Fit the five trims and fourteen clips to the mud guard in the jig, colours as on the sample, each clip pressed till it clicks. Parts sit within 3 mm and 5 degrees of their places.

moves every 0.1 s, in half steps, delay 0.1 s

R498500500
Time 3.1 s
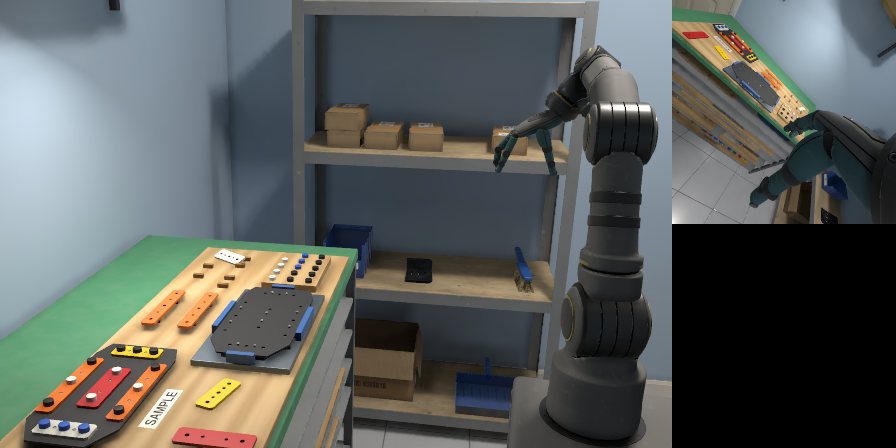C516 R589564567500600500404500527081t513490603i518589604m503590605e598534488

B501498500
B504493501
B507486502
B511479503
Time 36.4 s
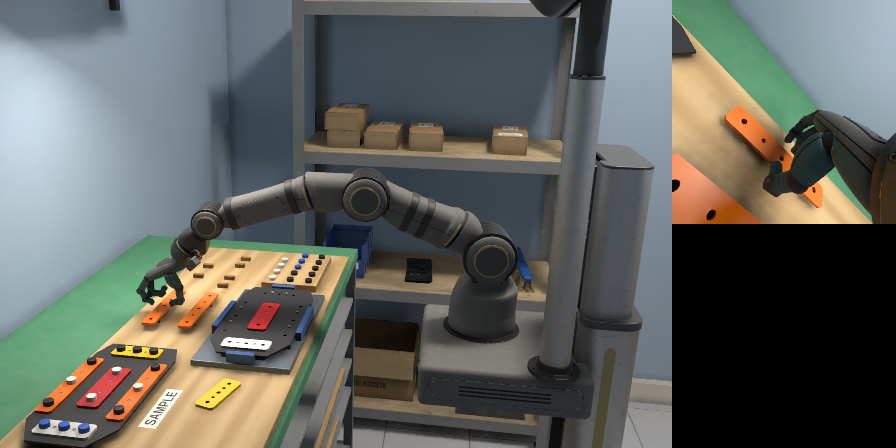C516 R411641573500600500401500516019t514517590i514562592m505536562e514577567

hold
R502502502
Rt500503500i500497500
Rt501505500i501495500
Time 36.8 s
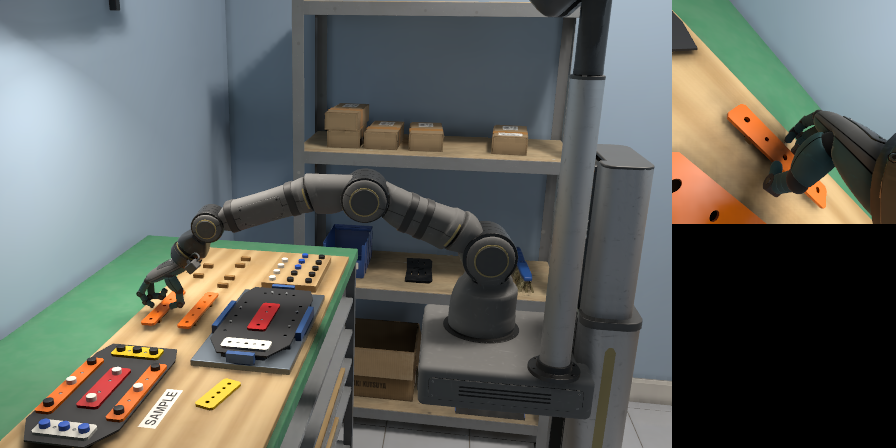C516 R411642573500600500401500516019t514518590i514562592m505536562e514578566

Ri501495500
Ri501495500
Rt500498500i500499500
Rt499500499i500497498m500500499
Rt499502499i500497498m500500497
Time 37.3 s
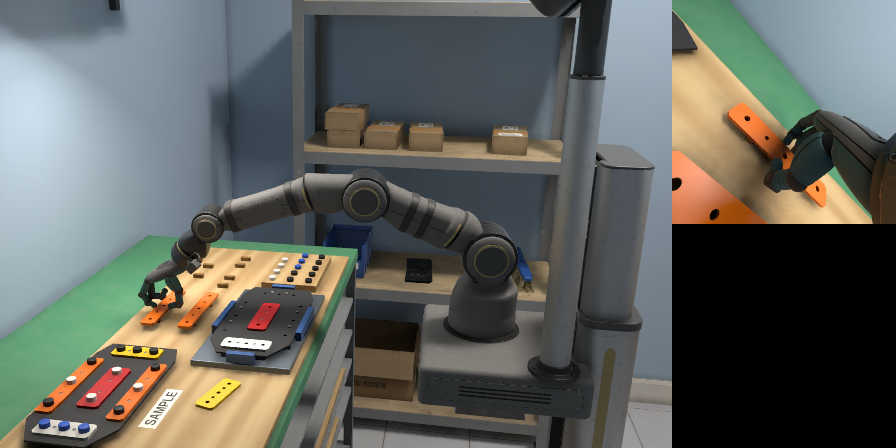C516 R411642573500600500401500516014t514520591i515557592m505536562e514578567

Rt500504499i500496499
Ri501496499m500500497
Rt501505499i501494499m500500497
Rt501506498i501493498
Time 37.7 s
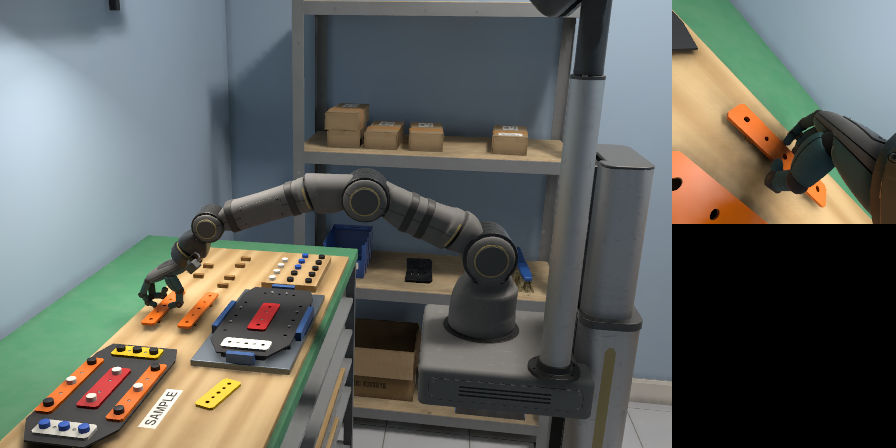C516 R411642573500600500401500516014t514520591i514557591m505537559e514578567

Rm500500497
R500496500t500507497i501492497
R500478500
R504456500m500500498
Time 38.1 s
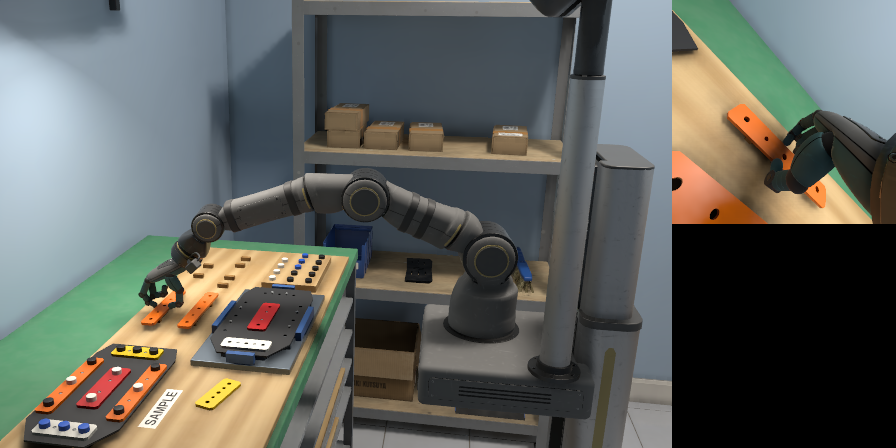C516 R411641573500600500401500516013t514521591i514556592m505537556e514578567

R530444489
R559450476
R585460467m500501498
R597474463
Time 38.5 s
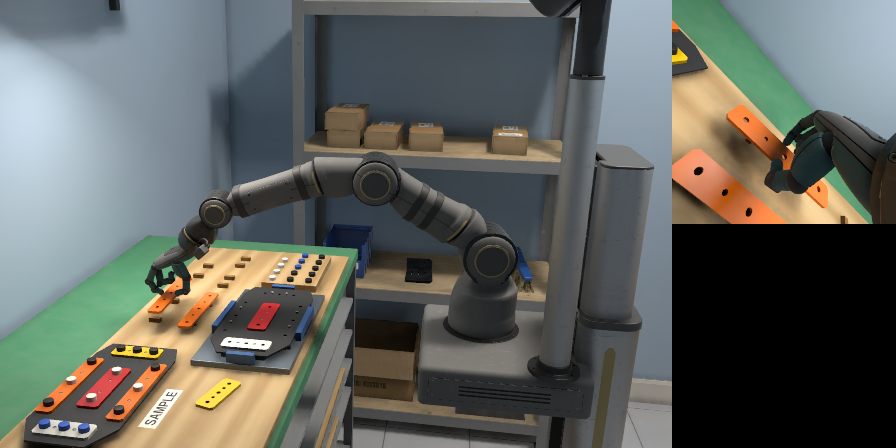C516 R417633570499600500401499516013t514521591i514557592m505537554e518569565

R601484461
R601492461
R599498461
R593504463
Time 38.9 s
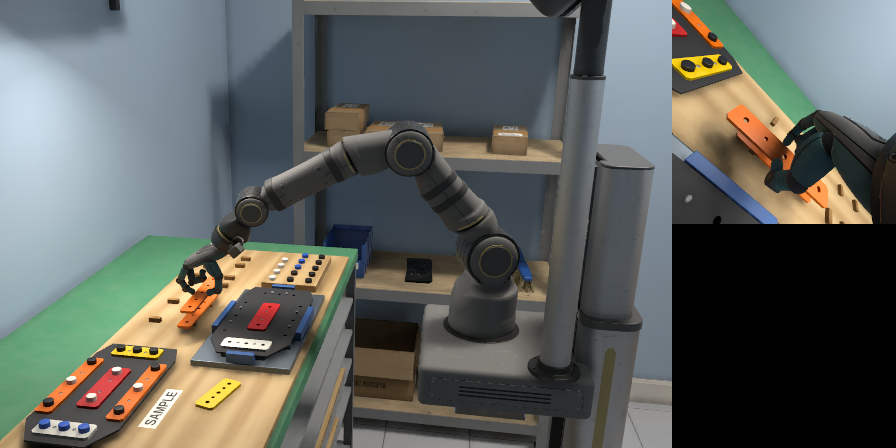C516 R435630563499600500401499516014t514521591i514557592m505538553e532554561

R581512467
R565516474
R540518485
R518516493
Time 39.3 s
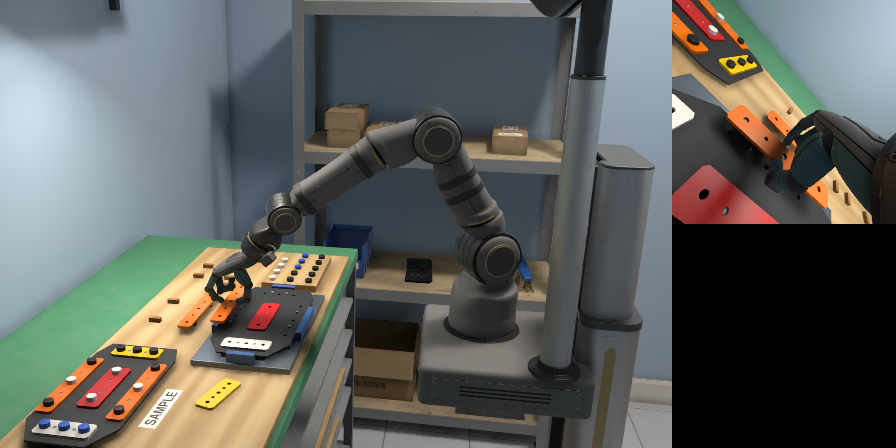C516 R449632557499600500401499516014t514521591i514557592m505538553e544547557

R504512500500500498500
hold
R498500502
hold
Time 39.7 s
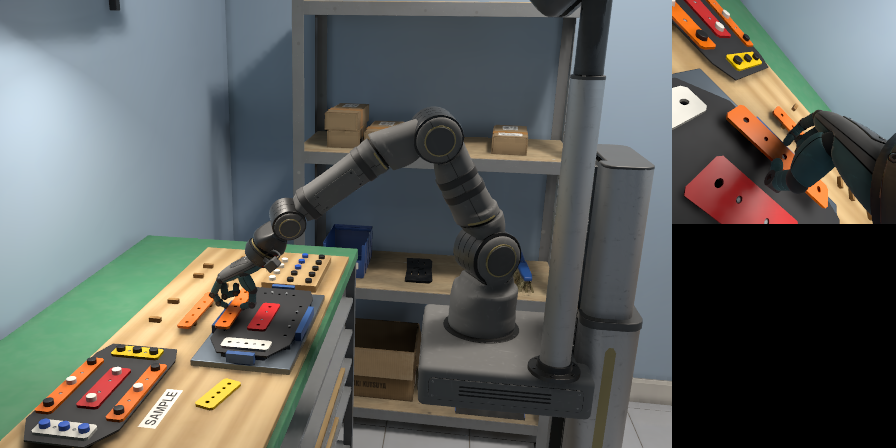C516 R450634557500600500401500516014t514521591i514557592m505538553e544547557

hold
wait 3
R500502502498500500500
R500508502496500502500
R500512504494498502500
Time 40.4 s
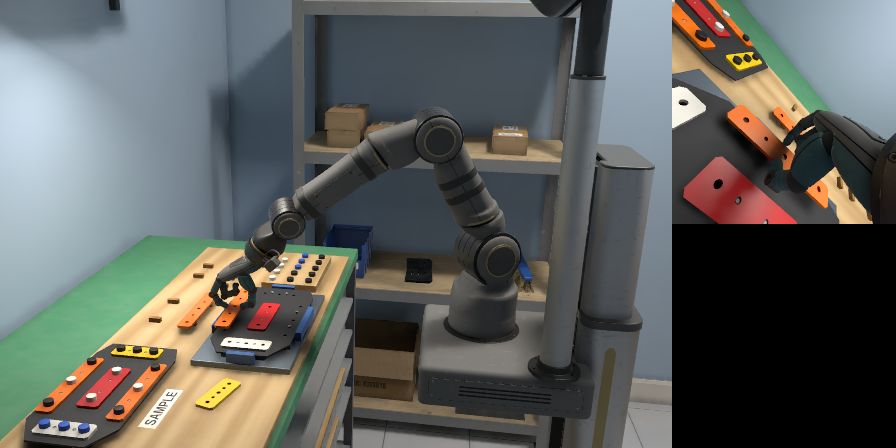C516 R450634557500600500401500516014t514521591i514557592m505538553e544547557

R500512504494498504500
R500510504
R500508502
R500508500498500500500
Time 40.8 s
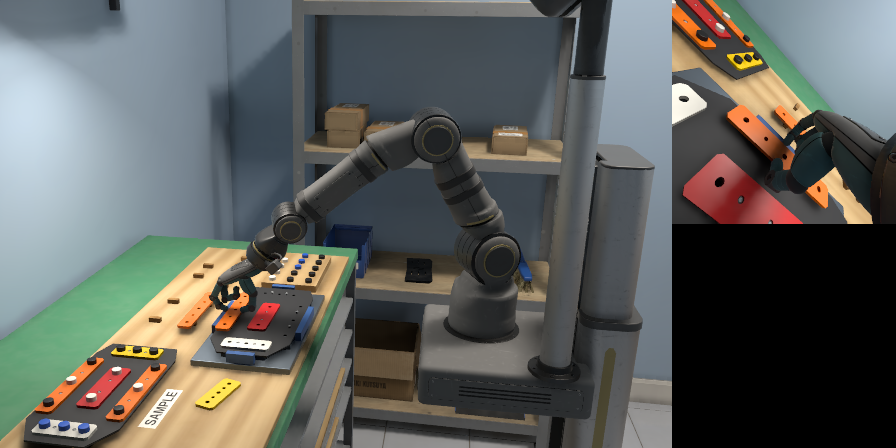C516 R450636557498600497401499515014t514521591i514557592m505538553e543547558

R500510500
hold
hold
R500500502
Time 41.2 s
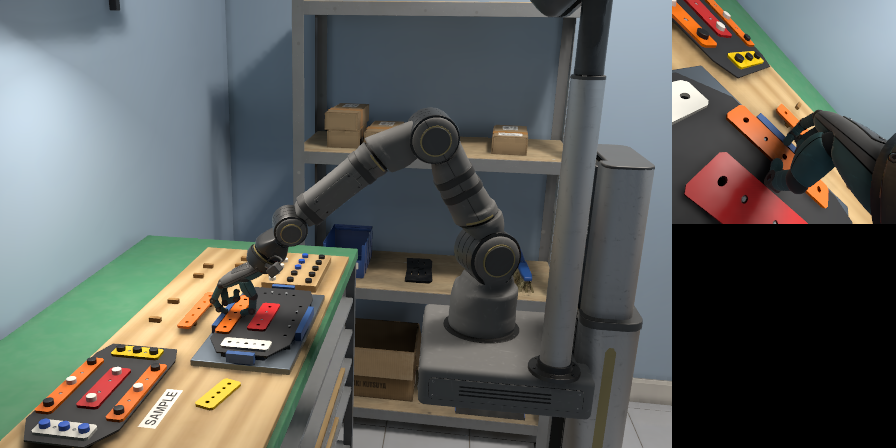C516 R450637557498600496401498515014t514521591i514556592m505538553e543547558

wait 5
Rt500505498i501495498
Rt500501500i500499500
Rt500499500i500501500
Rt500498500i500502500
Rt500497500i500503500
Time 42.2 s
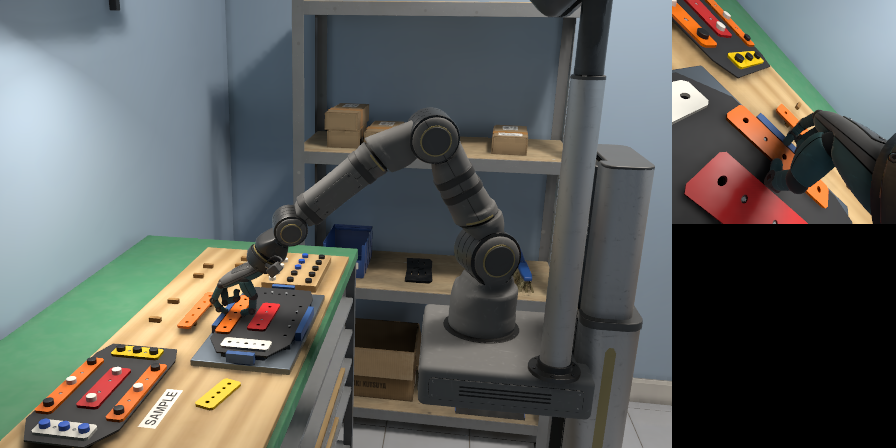C516 R450637557498600496401499515014t514520591i514557592m505538553e543547558

Ri499504500
hold
hold
R500496500i500502501
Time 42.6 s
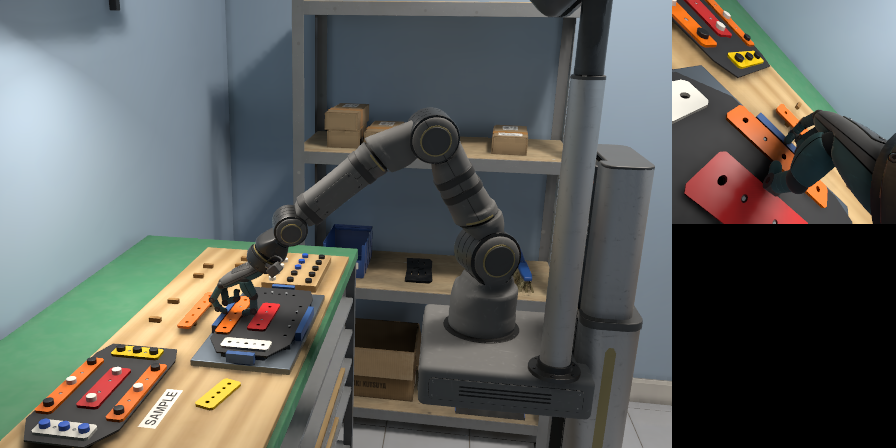C516 R450637557498600496401499515019t514518591i514560591m505538553e543547558

R500482500
R494470504t500499500i500502501
R482464513i500501500m500499504
R465468523502500500500m500498506
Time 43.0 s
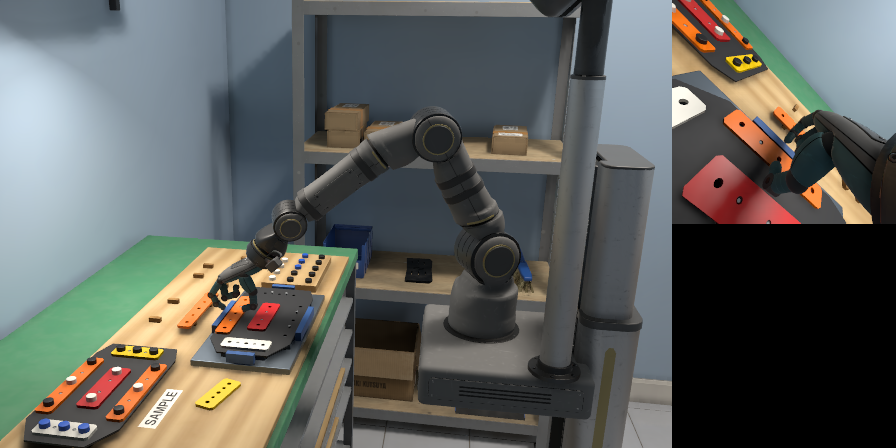C516 R450634557498600496401499515020t514517591i514562592m505538553e544547559

R445478534t500500499i500500499m500499507
R431490542504502498500m500500505
R426504548504502498500m500501504
R429514546504502500500
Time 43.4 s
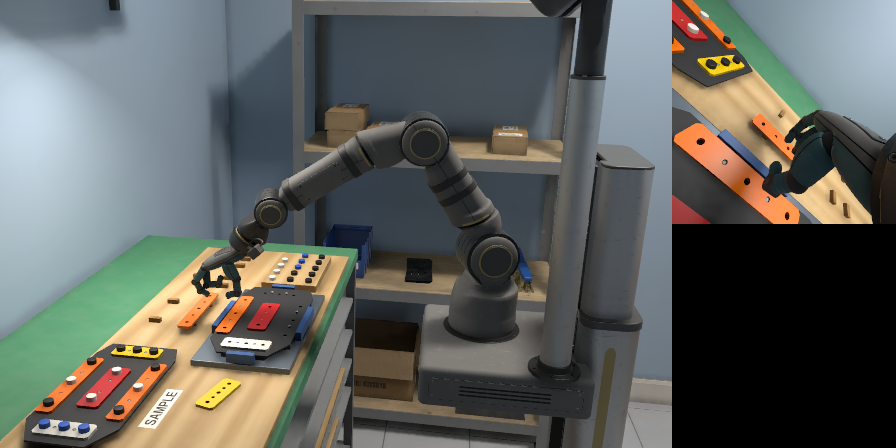C516 R440630563499600498401499515020t514517590i514562591m505536560e539549561

R441526538504500500500
R455530527
R475528517
R490520508
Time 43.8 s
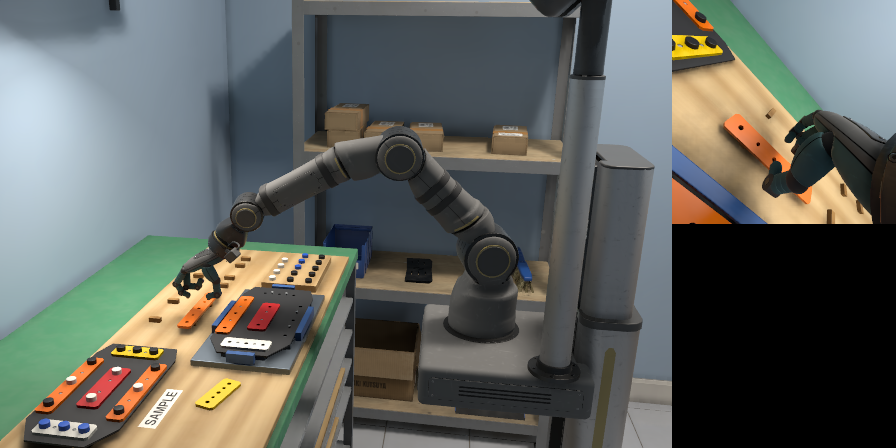C516 R430635570500600500401500516020t514517590i514562591m505537562e529557564

hold
hold
hold
hold
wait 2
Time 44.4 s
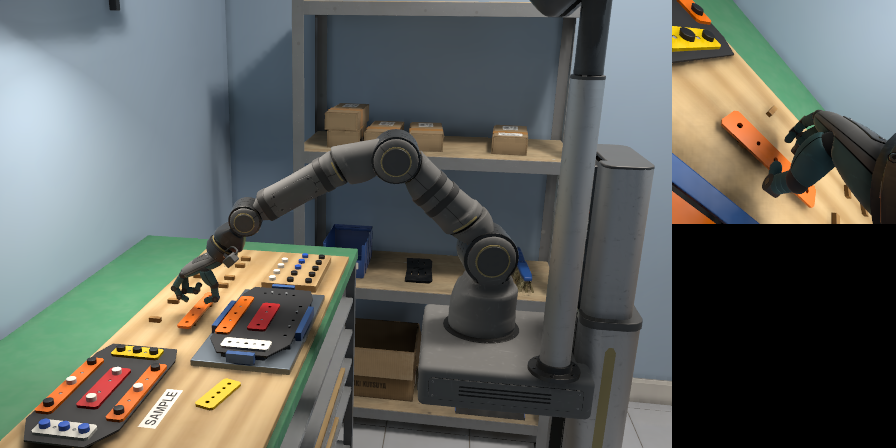C516 R429637570499600500401499516020t514517590i514562591m505537562e527558564

hold
R500510500
R500522500
R500524500
R500518500
R500510500
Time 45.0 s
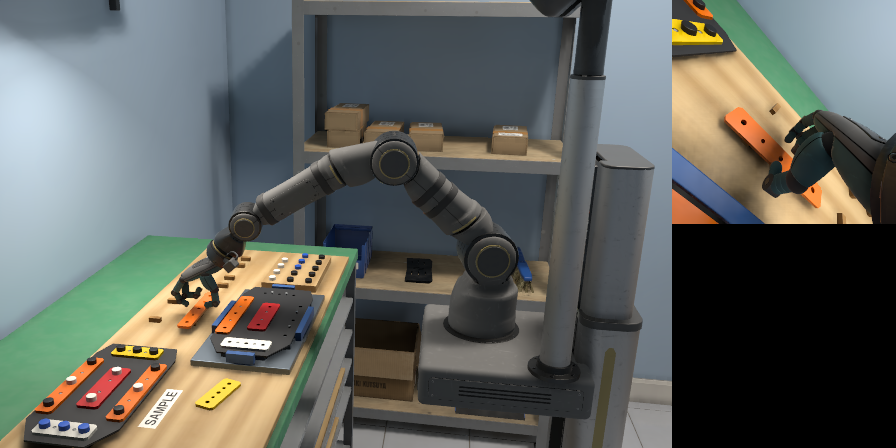C516 R429640570499600500401500516020t514517590i514562591m505537562e526559564

R500506502
R500502502
hold
Rt500503500i500497500
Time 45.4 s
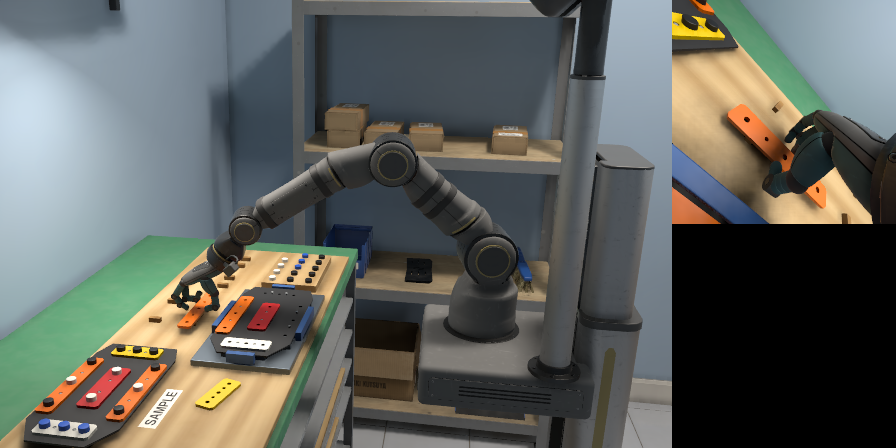C516 R429642570499600500401499516020t514517590i514562591m505537562e526560564

Rt500505500i500495500
hold
Ri500495500
Rt500502500i500495500
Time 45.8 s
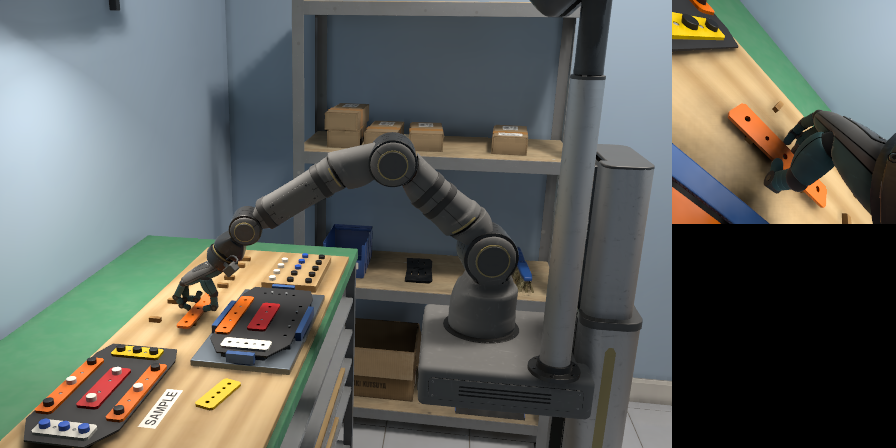C516 R429642570499600500401499516014t514521590i514558591m505537562e526560564

Rt500499499i500498499
Rt500502499i501497498m500500498
Rt500506498i501495497m500500497
hold
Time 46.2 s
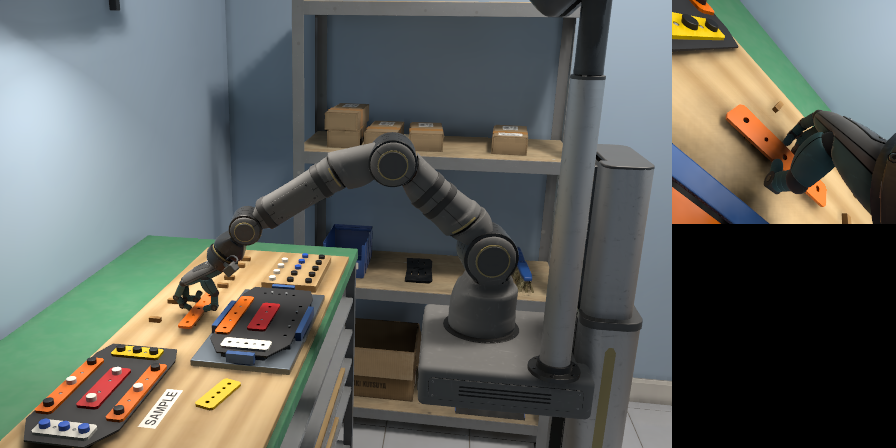C516 R429642570499600500401499516014t514520590i514556591m505537561e526560564

Rt501507498i501492498m500500497
hold
Rm500500497
hold
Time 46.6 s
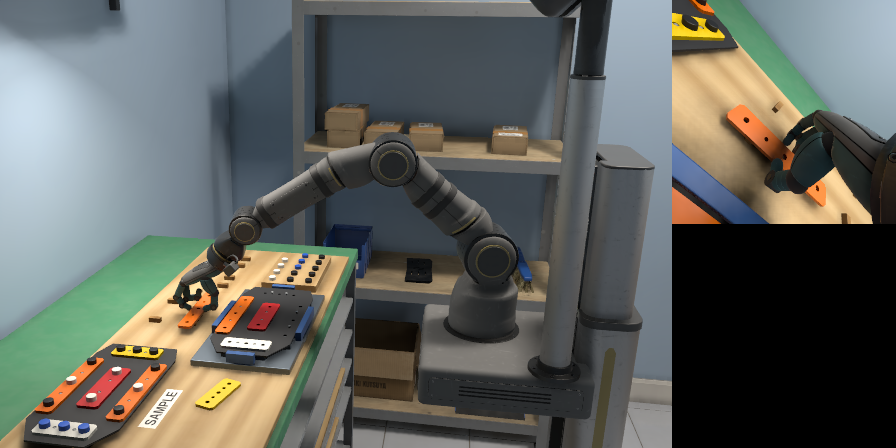C516 R429641570499600500401499516013t514521591i514556592m505537558e526560564

hold
R500478500m500500498
R506456500
R532444489
R563450480m500501498
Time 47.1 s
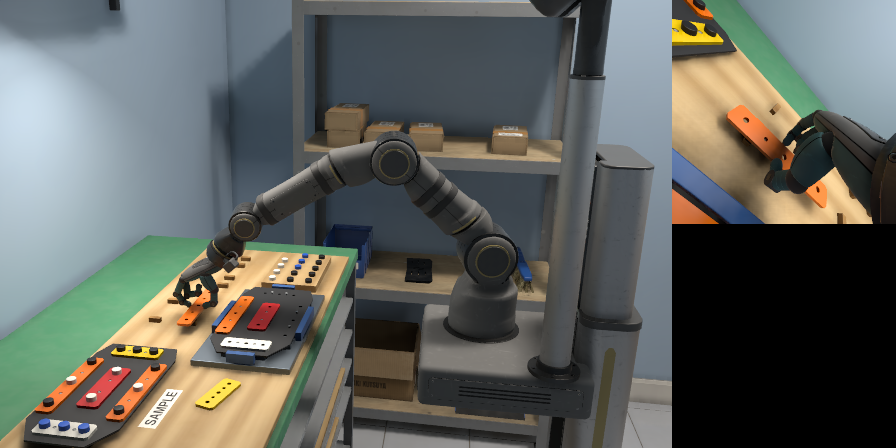C516 R429638570499600500401499516013t515520591i514556592m505537555e527558564

R587464469
R597474469
R601484467500500498500
R601490467
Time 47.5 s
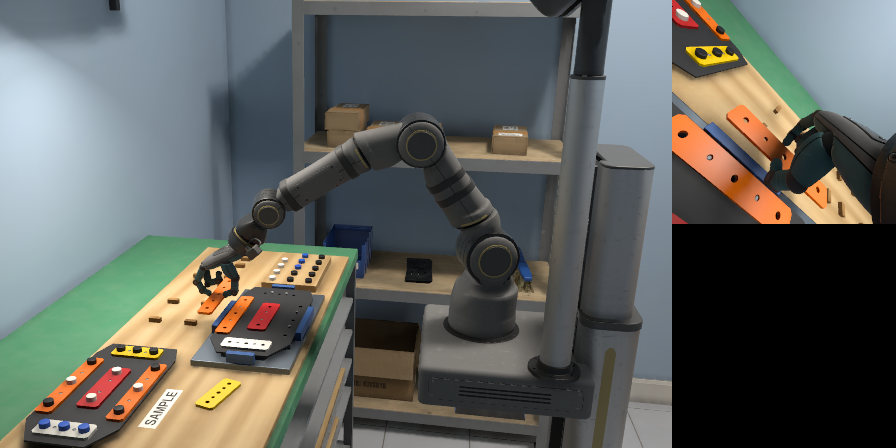C516 R443631565499600500401499516014t515520591i514556592m505538553e540549561

R601494465
R601498465
R599504465
R595508467
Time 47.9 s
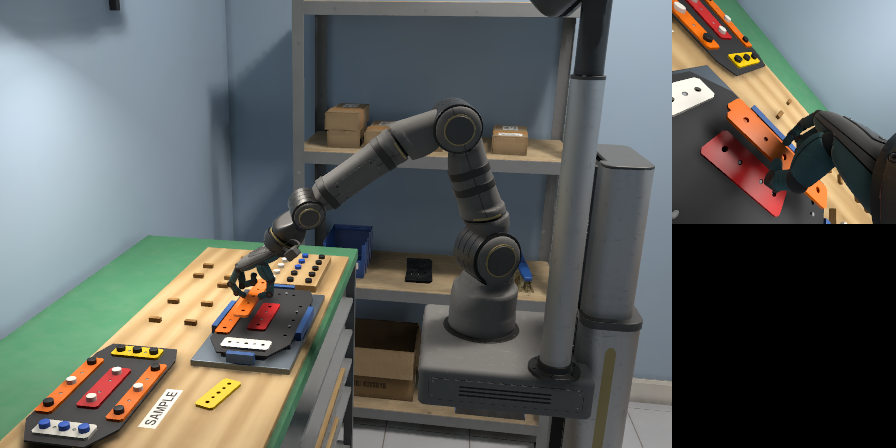C516 R461629559499600500401499516014t515521591i514556592m505538553e555542560

R583512471
R567516478
R540518487
R518518495
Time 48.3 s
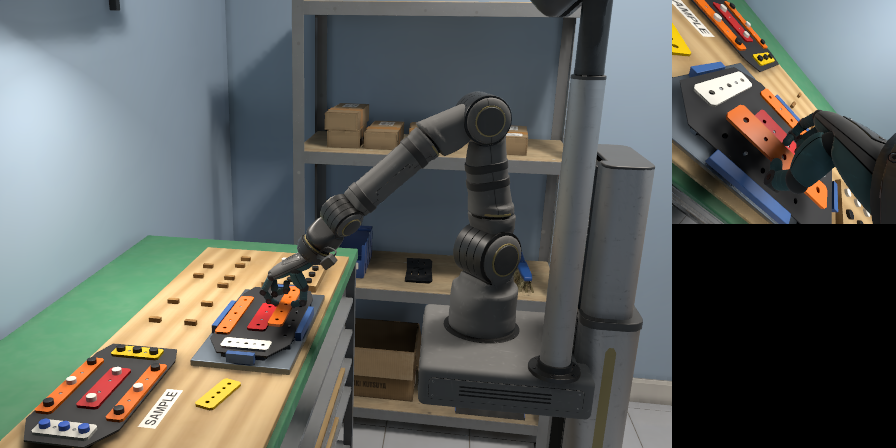C516 R477631553499600500401499515014t515521591i514556592m505538553e567540564

hold
R500506500
hold
hold
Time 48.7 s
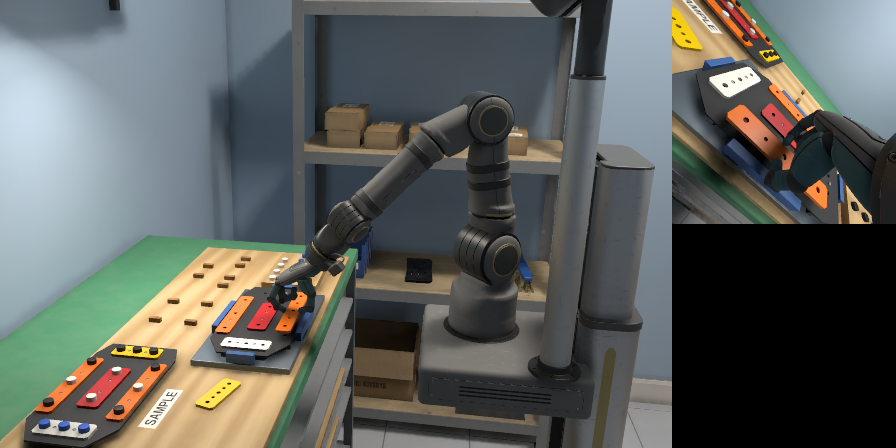C516 R479634552500600500401500516014t515521591i514556592m505538553e567540564

hold
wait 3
R500502502498500498500
R500508502496500494500
R498512502494498492500
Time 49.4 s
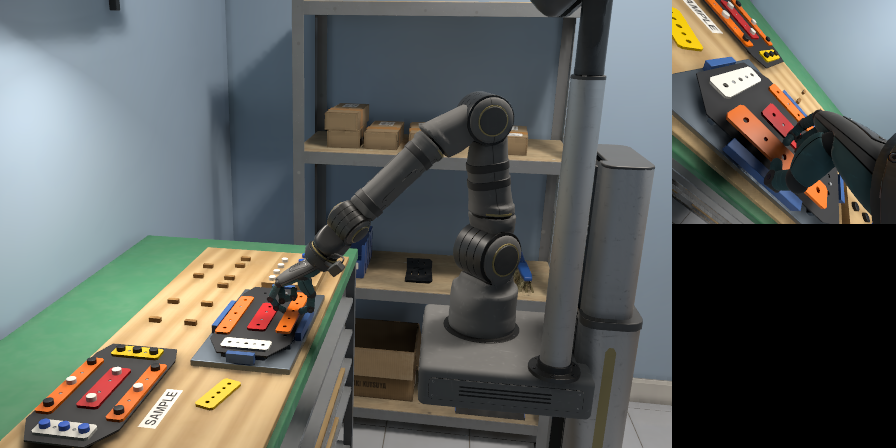C516 R479634552500600500401500516014t515521591i514556592m505538553e567540564

R496512502494498494500
R496510502
R498508502498500498500
R498508502
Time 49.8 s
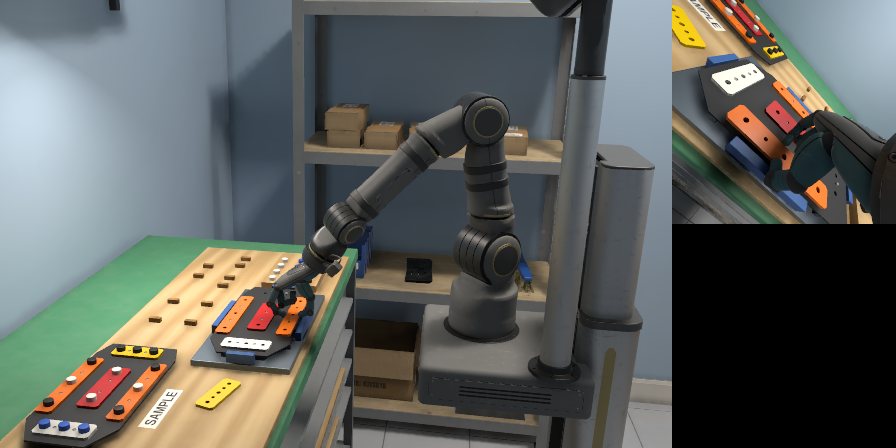C516 R479636552504600496401504515014t515521591i514556592m505538553e565540563

R500506502
R500504502
hold
hold
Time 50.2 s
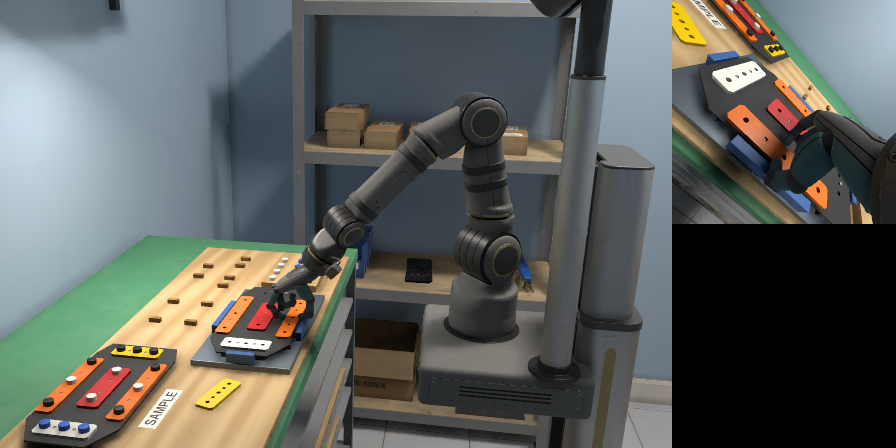C516 R479637552504600496401505515014t515521591i514556592m505538553e564540562

Rt499507497i501493497
Rt500503499i501497499
Rt500499500i500501500
hold
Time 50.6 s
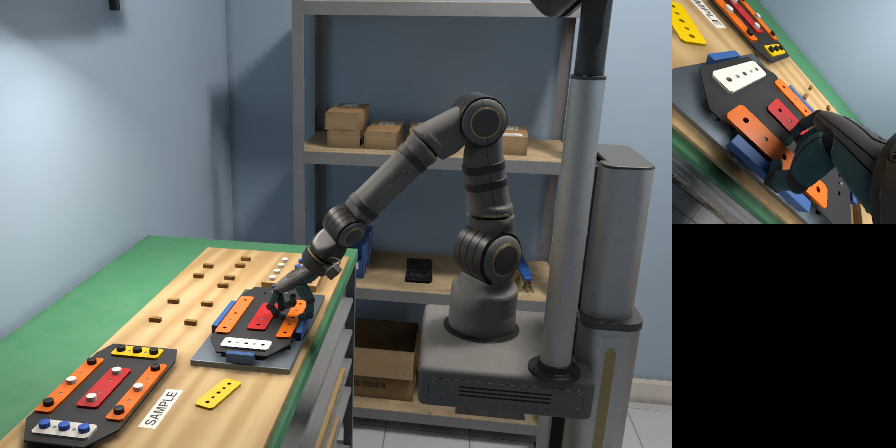C516 R479637552504600496401505515014t515521591i514556592m505538553e564540562

Rt500498500i500502500
Rt499497500i499505500m500499503
Rt499498500m500500505
Ri500502499m500500505
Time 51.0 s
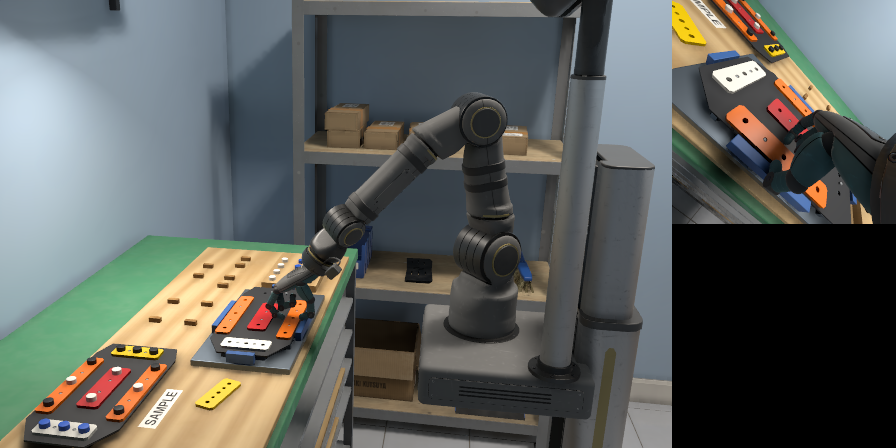C516 R479637552504600496401505515018t514518591i514560592m505537554e564540562

Ri500500499m500500505
R498490500m500499504
R498476500i500501500m500499504
R494470488500502500500t500497499i500504500
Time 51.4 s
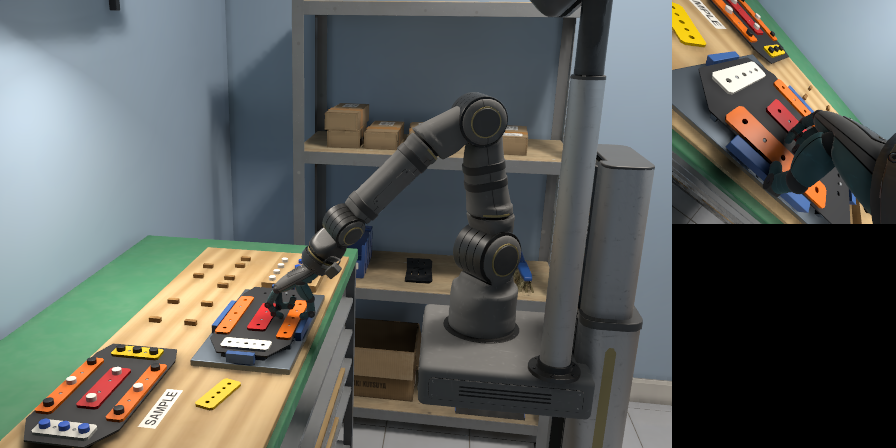C516 R479636552504600496401505515019t514517591i514561591m505537561e564540562

R487472470500504502500
R474480443502508502500
R463486419502510502500
R455492401502512502500
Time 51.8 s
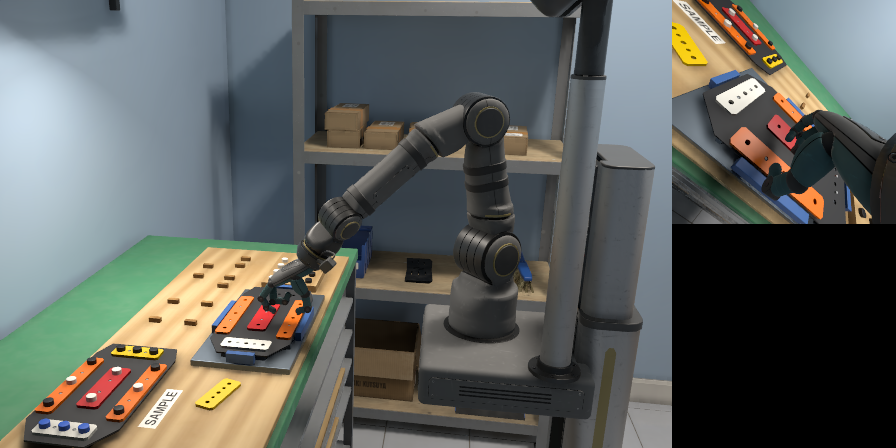C516 R476632545503600497402504518023t514515590i514564591m505536562e564540562

R451496394502514502500
R450500392502516502500
R450504390502516502500
R450508392502514504500
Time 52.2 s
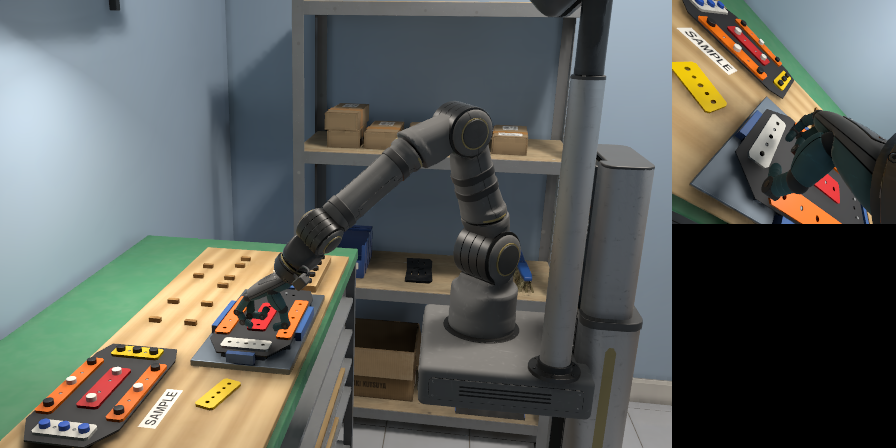C516 R467631526502600498404503527023t514515590i514565591m505536562e555543552

R450510392502514504500
R453516393502514504500
R455520397500514502500
R461524411500512502500
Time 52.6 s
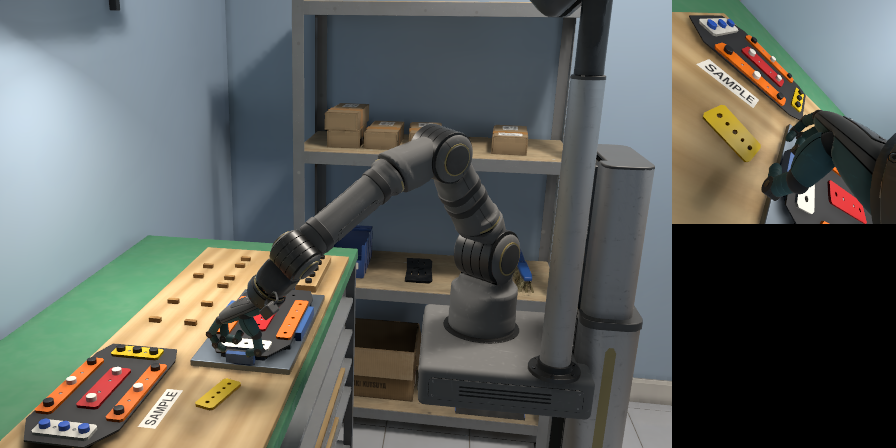C516 R458634506501600500407501536023t514515590i514565591m505536562e544552539

R468526431500508502500
R479524457500506502500
R489520480
R498512496
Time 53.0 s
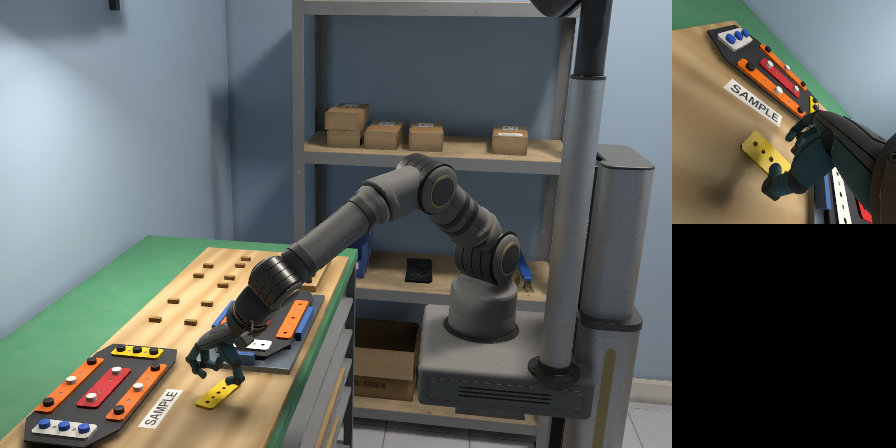C516 R452638494501600501409500541023t514515590i514565591m505536562e537563530

hold
R500500502
hold
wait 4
R500512502
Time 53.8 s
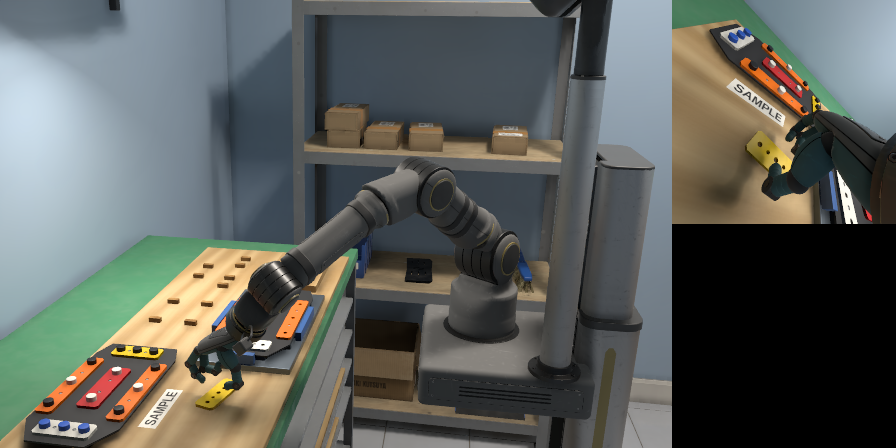C516 R452640494500600500409500541023t514515590i514565591m505536562e536564529

R500522502
R500524502
R498518502
R498510502
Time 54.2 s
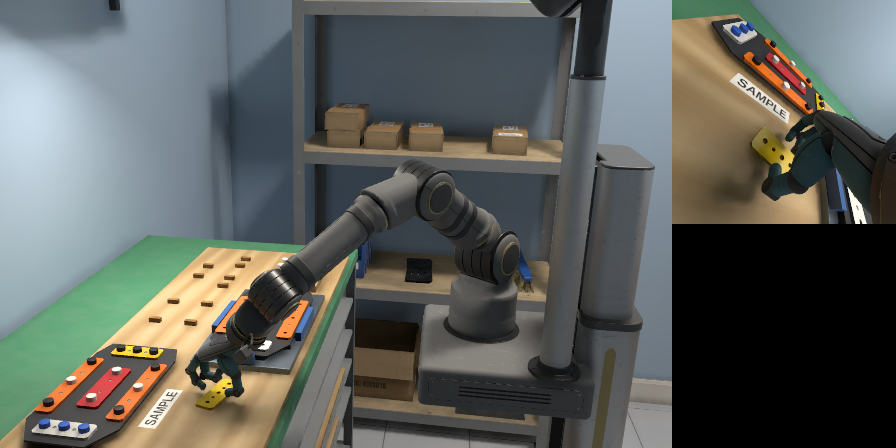C516 R452643494500600500409500541023t514515590i514565591m505536562e536565528

hold
hold
R500500502t500502500i500497500
Rt500504500i500495500
Ri500495500
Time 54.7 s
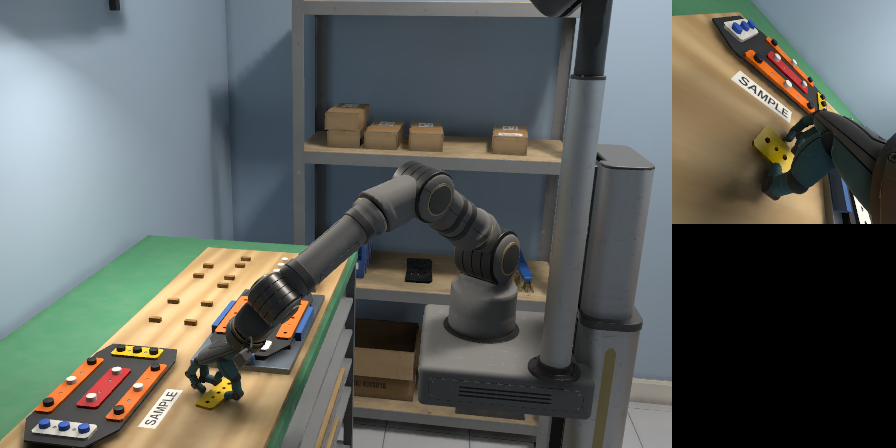C516 R452644494500600500409500541022t514515590i514563591m505536562e535566528

Rt500503500i500495500
Rt500499500i500497500
Rt500500499
Rt500502499i501497498m500500498
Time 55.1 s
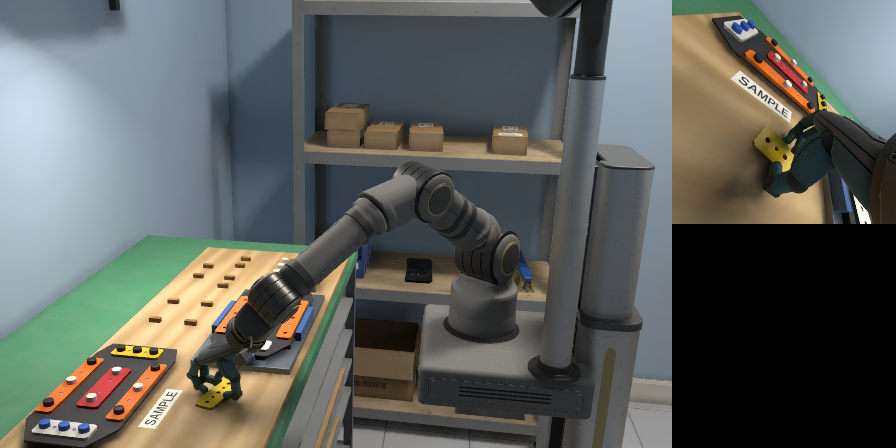C516 R452644494500600500409500541018t514517590i514559592m505536562e535566528

Rm500500497
Rt500505500i501496499
Rt500504499i500494499m500500497
Rt500505499
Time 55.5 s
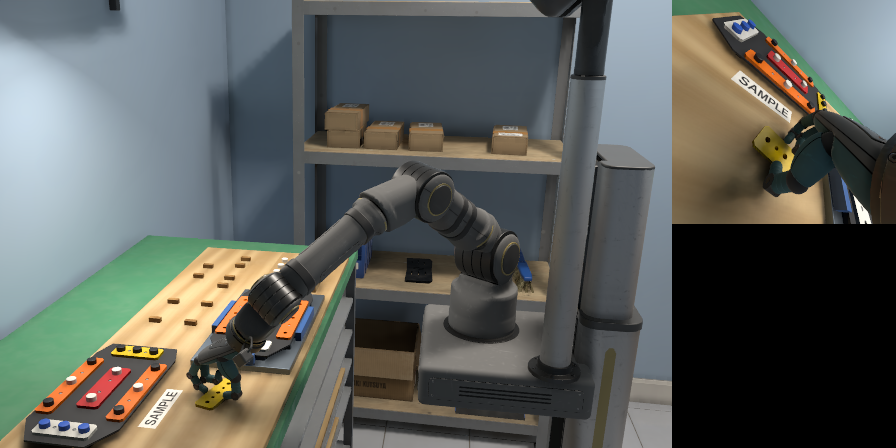C516 R452644494500600500409500541018t514518591i514560591m505536560e535566528

Rt500506498i501493498m500500497
R500496502
R500468502t501507498i502492497m500500497
R502438508500502502500
R507432542498516502500
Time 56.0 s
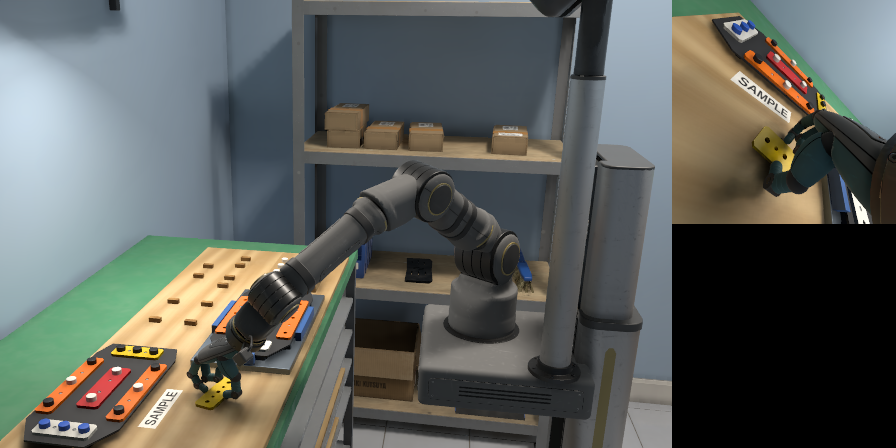C516 R452643494500600500409500541018t514518591i514559592m505536556e536565528

R513450582500530500500m500501498
R516470612500542498500
R518480619500546498500
R520486621500546500500
